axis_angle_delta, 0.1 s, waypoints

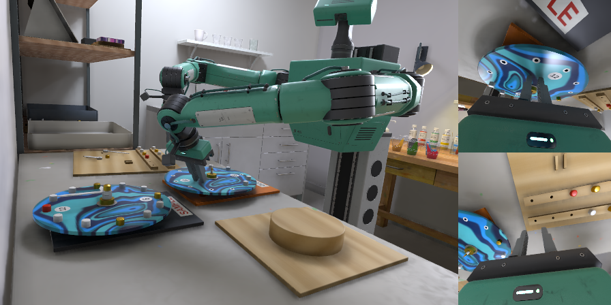R 582 -220 106, 0 1 -100, -8 -100 -1, 30. L 595 45 52, -46 -26 -85, 50 -87 0, 13. Base. Camera 962 799 292, -51 -84 -19, -86 50 8

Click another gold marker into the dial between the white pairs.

right position: 2.1 -8.0 -0.1; rotation: -0.57 -0.32 -0.76 0.2
left position: 0.0 0.0 -0.7; rotation: -0.15 -0.97 0.18 0.3; gripper: 1.3
base: 0.0 0.0 -0.1
